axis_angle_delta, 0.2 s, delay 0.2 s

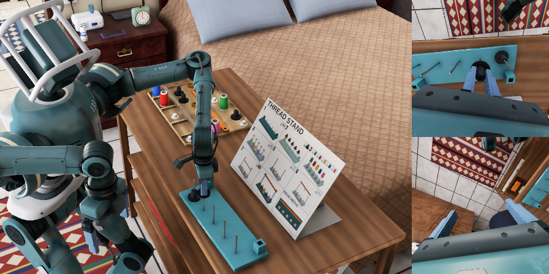R 414 -290 369, 0 0 -100, 0 100 0, 110. L 428 169 117, 0 0 -100, -58 81 0, 20. Base. Camera 953 -899 1220, -35 72 -60, 90 43 0

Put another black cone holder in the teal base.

right position: 0.0 0.0 0.0
left position: 0.0 0.0 -5.0; gripper: 0.0
